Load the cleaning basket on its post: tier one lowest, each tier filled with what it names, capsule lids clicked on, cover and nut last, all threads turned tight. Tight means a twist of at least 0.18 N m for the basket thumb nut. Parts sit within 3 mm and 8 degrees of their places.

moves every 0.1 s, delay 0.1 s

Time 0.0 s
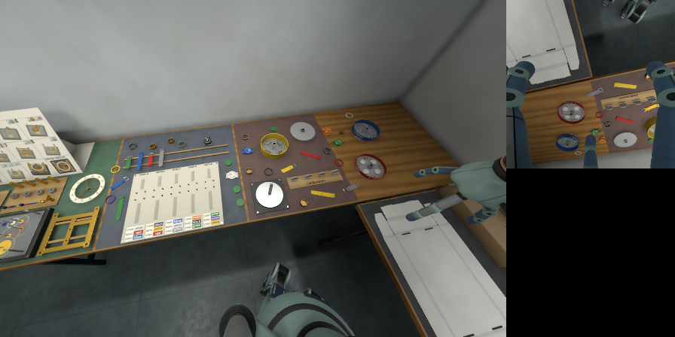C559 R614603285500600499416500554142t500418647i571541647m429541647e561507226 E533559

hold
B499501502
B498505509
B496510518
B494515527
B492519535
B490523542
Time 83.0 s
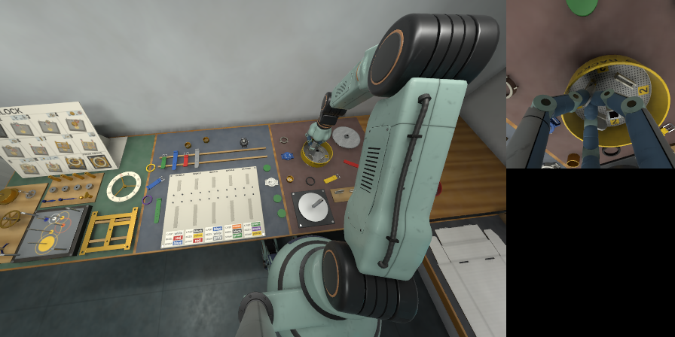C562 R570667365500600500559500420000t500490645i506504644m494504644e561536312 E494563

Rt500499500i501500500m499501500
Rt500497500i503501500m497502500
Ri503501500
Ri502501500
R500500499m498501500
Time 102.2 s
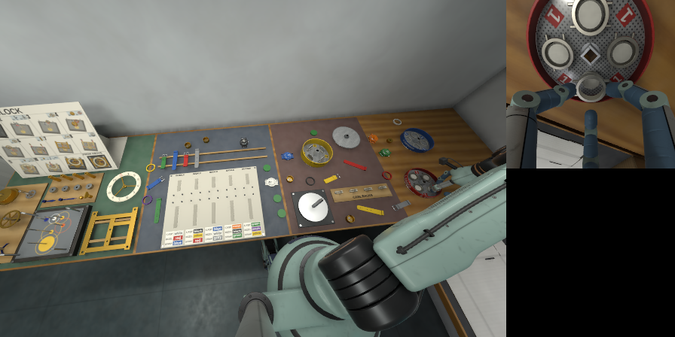C562 R696668312505600494599496517040t500472646i525515646m478513645e627560285 E494563

R499507500
R500506500
R501504499
R501502499
R502502498503500503500
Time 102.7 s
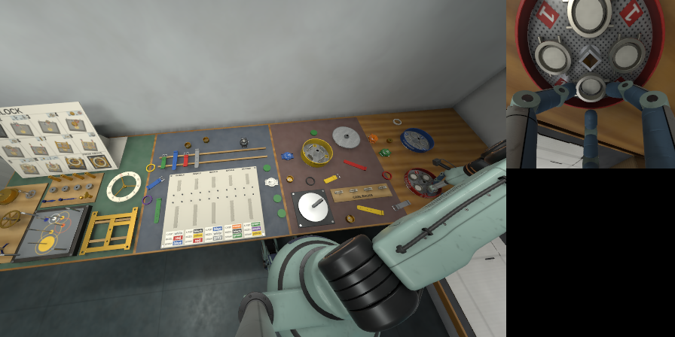C562 R696671312507599491599494516040t500472646i525515646m478513645e626561287 E494563

R502503498507500506500
R501503498507500506500
R500502499505500504500t500502500i498497499
Rt500501500i499499500
Rt500499500i501501500m499501500
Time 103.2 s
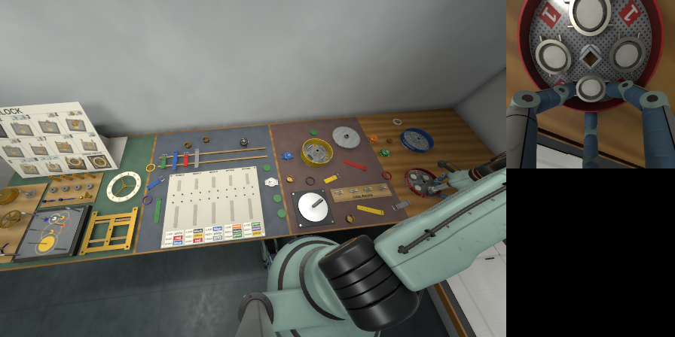C562 R697672311499600500599501516040t500471647i525515646m478513645e629563283 E494563

Rt500497500i503502500m497502500
Rt500496500i504502500m496502500
hold
Rt500498500i501500500m496502501
hold
Rt500499500m497501501
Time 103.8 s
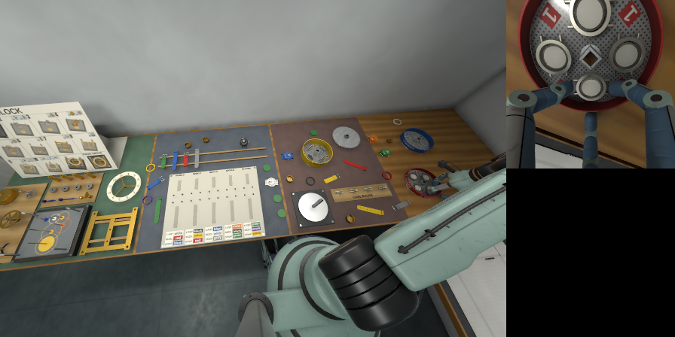C562 R697672311499600500599501516050t500467647i529517646m473516646e629563283 E494563

hold
hold
R500492501t500491500i508504500m492505500
R499484502500500499500
R496481505
R491485510
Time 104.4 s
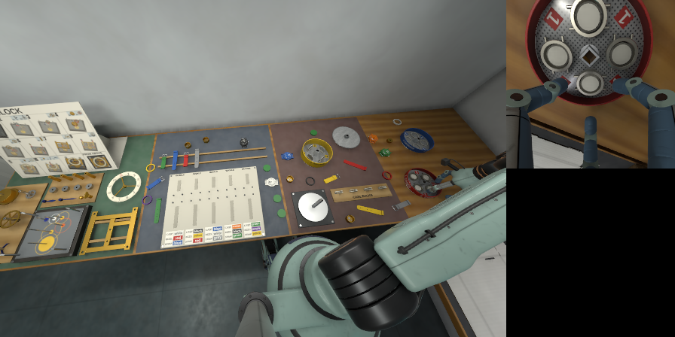C562 R696668312500600500599500516066t500458647i535520646m465520647e628561283 E494563

R487490516
R484496520
R485501519
R489504515
R494503508
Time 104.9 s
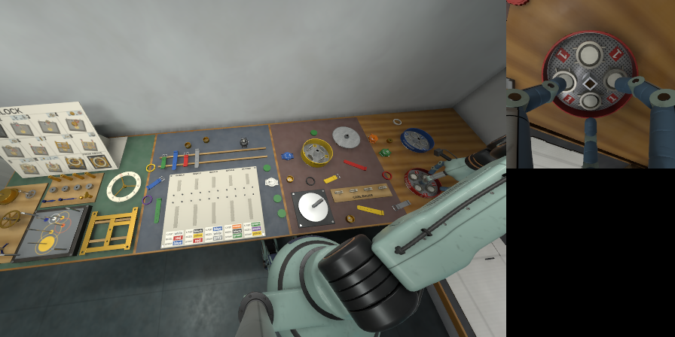C562 R689665321500600500599500516069t500457647i537521646m463521647e624556287 E494563

hold
hold
Rt500494500i505503500m495503500
Rt500482500i515509500m484509500
Rt500472500i525515500m475514500
Rt500469500i529517500m471516500
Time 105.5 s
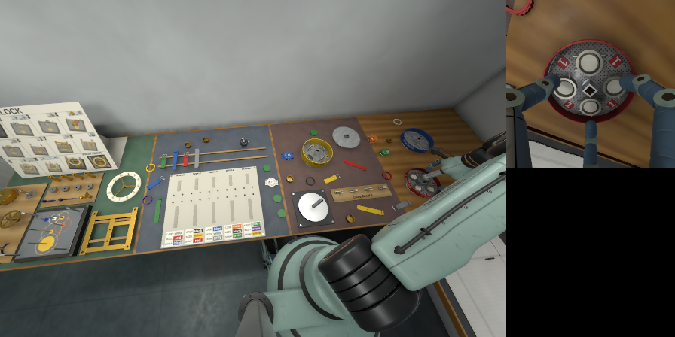C562 R688665322500600500599500516092t500445647i546527647m454527647e623557288 E494563

hold
Rt500490499m490506499
hold
hold
hold
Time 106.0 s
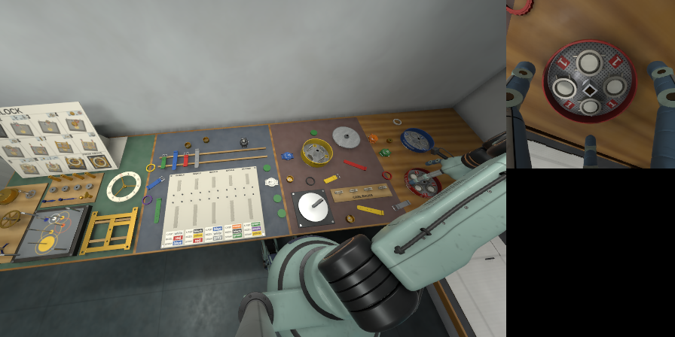C562 R688665322500600500599500516142t500419647i571541647m429541647e623557288 E494563

R499509500
R499517500
R499517500
R500511500501500500500
R500505500
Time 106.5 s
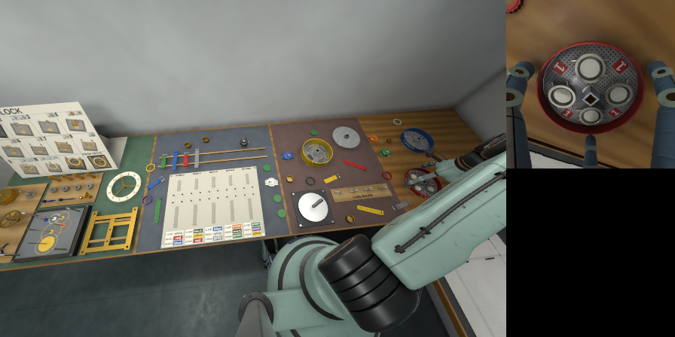C562 R688671322500600500599500516142t500418647i571541647m429541647e624560289 E494563

R500502500
hold
Rt500505500i495497500m505497500
hold
Rt500505500
Rt500503500i497498500m499501500
Rt500502501i496498502m504498502
Rt500507502i488493503m512493503
Rt500513503i482489504m520489504
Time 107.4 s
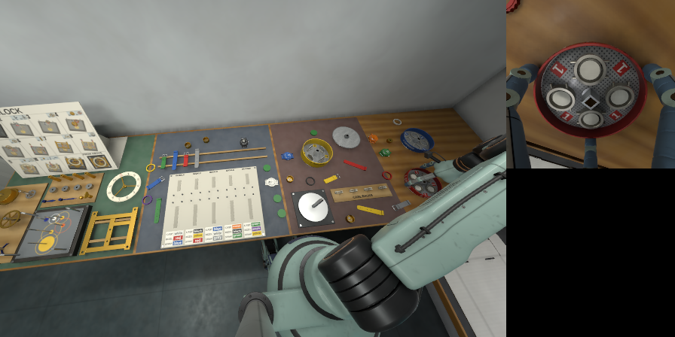C562 R688672322500600500599500516137t500424647i566538647m433539647e624560289 E494563

Rt500513503i481489504m519489504
Rt500513503
hold
hold
R500493500
R500484500
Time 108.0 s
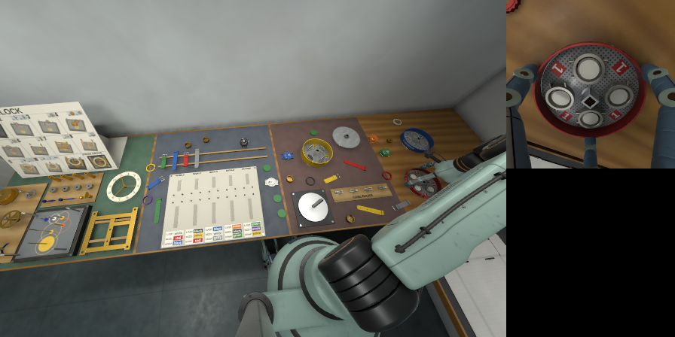C562 R688672322500600501599500516133t500425648i564536648m435537648e624560289 E494563

R500477500
R500475500
R500484500
hold
hold
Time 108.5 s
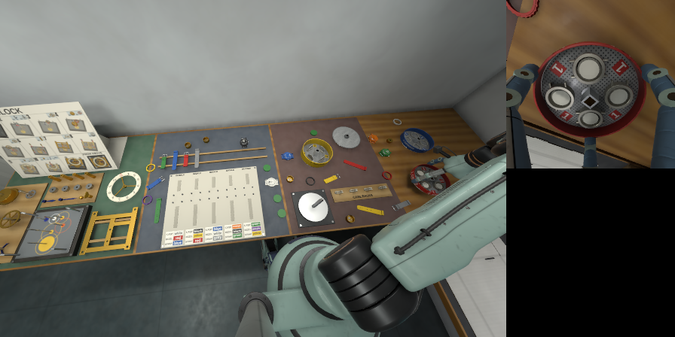C562 R688662322500600501599500516133t500425648i564536648m435537648e622555288 E494563

B499500500
B492504499
B478510498
Ri483490503 B464516498
B455520497
B453520497
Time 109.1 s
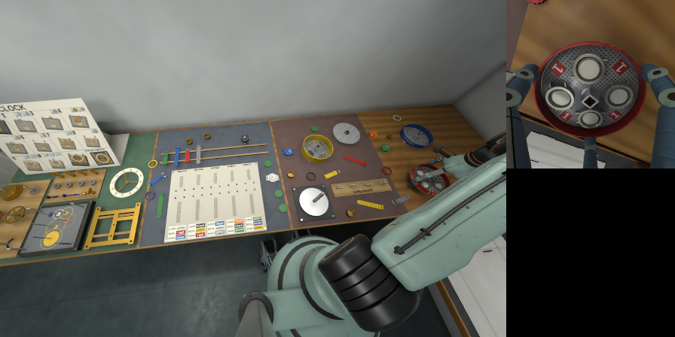C563 R688663321500600500599500516133t500425648i564536648m435537648e622555287 E494563

B459518497
B470513498
B485507499
hold
R501501503
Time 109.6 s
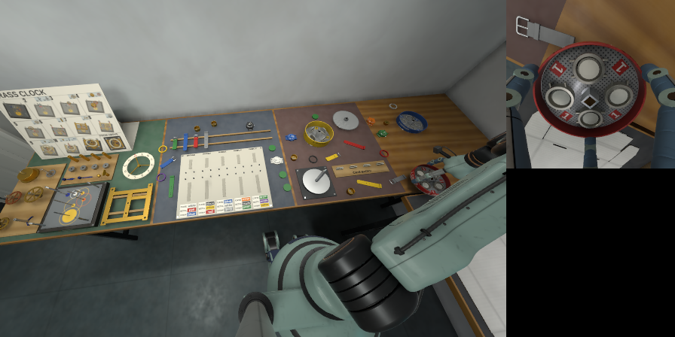C562 R688662322500600501599500516133t500425648i565536648m435537648e622555289 E494563

Rm517489503
hold
hold
hold
hold
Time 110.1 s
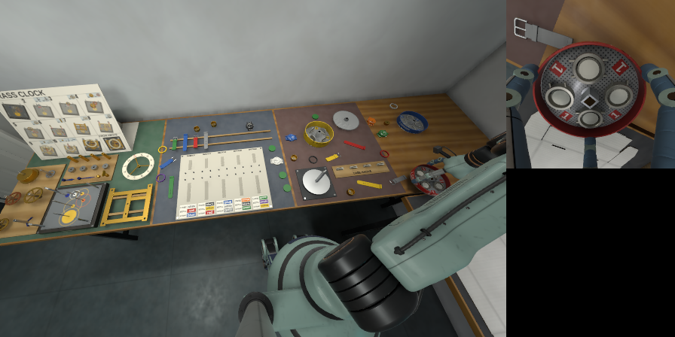C562 R688663322500600500599500516133t500425648i564536648m435537648e622555288 E494563

R495496500
R488492500
R476485502499499500500
R467480503499498500500
R459478503500498500500
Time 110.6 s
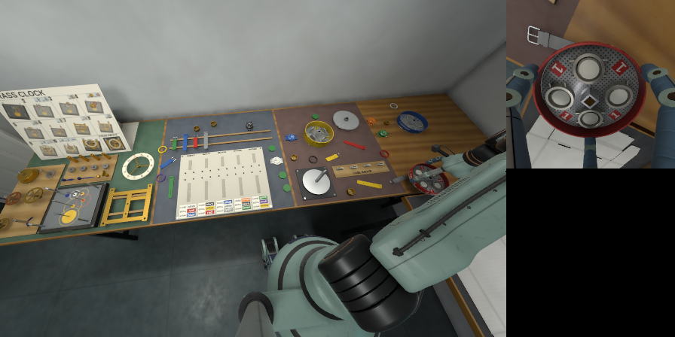C562 R682660322500600500599500516133t500425648i564536648m435537648e618549288 E494563

R454478503500497500500
R450478503500497501500t501514503i484489503
R450480504500497501500
R450482504500497501500
R450483503499497501500
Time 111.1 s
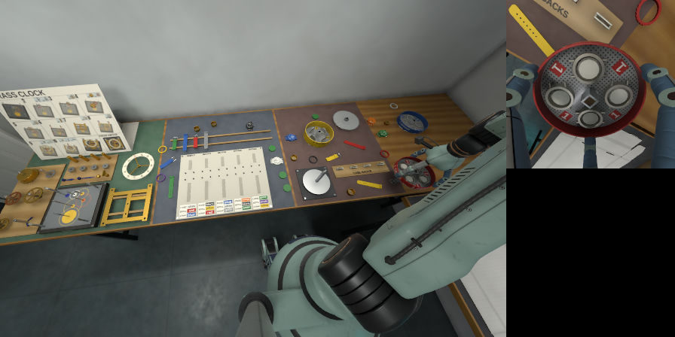C562 R658648324501600500598499521133t500424648i565536648m435537648e601531287 E494563

R449485503499496501500
R449486504500496501500
R449487504500497501500
R448488504500497501500
R447489504500497501500
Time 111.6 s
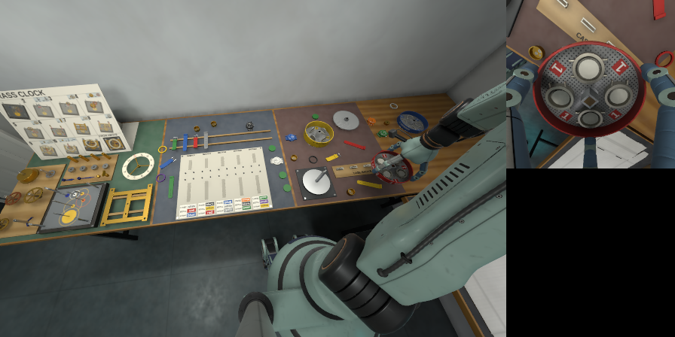C562 R630641325501600500596499528133t500424648i565535648m435537648e583518284 E494563

R448490504500497501500
R448493504500497501500
R451496503500498501500
R460500503
R472503502500499501500t501514503i484490503m516488504
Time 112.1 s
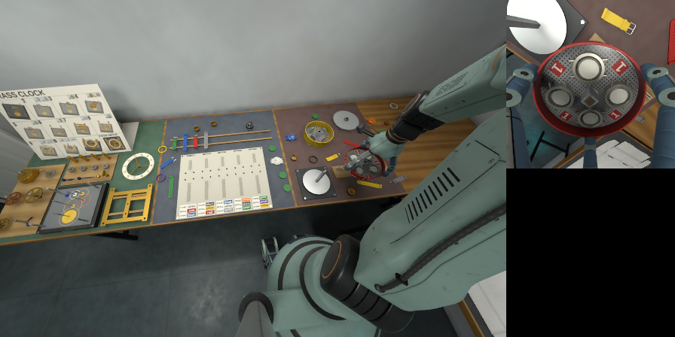C562 R602637327501600500595499532133t500424648i565535648m435537648e567511278 E494563

R486503501
hold
hold
hold
hold
